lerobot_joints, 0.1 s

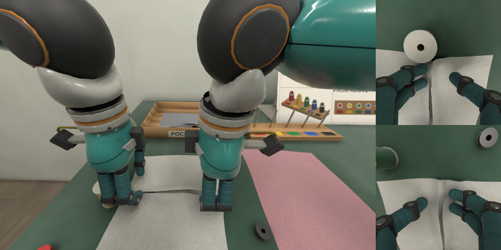R joints 69 33 -71 115 62 -92 -90, 343 -27 31, 8 2 -100, -100 -4 -8, 30, tips 0 -24 145, 12 23 146, -12 23 147. L joints 94 51 -104 124 -108 62 100, 344 117 31, 8 -1 -100, 100 4 8, 30, tips 0 25 146, 12 -23 147, -12 -23 147. Torso joints 482. Base. Head 3 32. Camera 198 5 259, 85 5 -53, 5 -100 0
{"right_j1.pos": 68.7, "right_j2.pos": 33.4, "right_j3.pos": -71.2, "right_j4.pos": 115.2, "right_j5.pos": 62.2, "right_j6.pos": -91.9, "right_j7.pos": -89.9, "right_grip.pos": 24, "right_thumb_x.pos": 0.0, "right_thumb_y.pos": -24.3, "right_thumb_z.pos": 145.4, "right_index_x.pos": 11.5, "right_index_y.pos": 22.7, "right_index_z.pos": 146.3, "right_middle_x.pos": -11.5, "right_middle_y.pos": 22.8, "right_middle_z.pos": 146.5, "left_j1.pos": 93.9, "left_j2.pos": 50.5, "left_j3.pos": -103.7, "left_j4.pos": 123.7, "left_j5.pos": -108.2, "left_j6.pos": 61.9, "left_j7.pos": 99.5, "left_grip.pos": 24, "left_thumb_x.pos": 0.0, "left_thumb_y.pos": 24.5, "left_thumb_z.pos": 145.6, "left_index_x.pos": 11.5, "left_index_y.pos": -23.0, "left_index_z.pos": 146.9, "left_middle_x.pos": -11.5, "left_middle_y.pos": -23.1, "left_middle_z.pos": 146.7, "t1.pos": 482.3, "forward.pos": 0.0, "left.pos": 0.0, "turn_left.pos": 0.0, "pan.pos": 3.1, "tilt.pos": 32.1}

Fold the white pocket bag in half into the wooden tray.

{"right_j1.pos": 68.7, "right_j2.pos": 33.2, "right_j3.pos": -71.8, "right_j4.pos": 116.1, "right_j5.pos": 60.4, "right_j6.pos": -91.9, "right_j7.pos": -89.0, "right_grip.pos": 33, "right_thumb_x.pos": 0.0, "right_thumb_y.pos": -30.2, "right_thumb_z.pos": 145.3, "right_index_x.pos": 11.5, "right_index_y.pos": 28.9, "right_index_z.pos": 146.2, "right_middle_x.pos": -11.5, "right_middle_y.pos": 29.0, "right_middle_z.pos": 146.5, "left_j1.pos": 93.8, "left_j2.pos": 50.4, "left_j3.pos": -103.9, "left_j4.pos": 124.2, "left_j5.pos": -110.4, "left_j6.pos": 62.2, "left_j7.pos": 101.0, "left_grip.pos": 33, "left_thumb_x.pos": 0.0, "left_thumb_y.pos": 29.9, "left_thumb_z.pos": 145.7, "left_index_x.pos": 11.5, "left_index_y.pos": -29.0, "left_index_z.pos": 146.9, "left_middle_x.pos": -11.5, "left_middle_y.pos": -28.7, "left_middle_z.pos": 146.8, "t1.pos": 482.3, "forward.pos": 0.0, "left.pos": -0.2, "turn_left.pos": 0.0, "pan.pos": 3.1, "tilt.pos": 32.1}
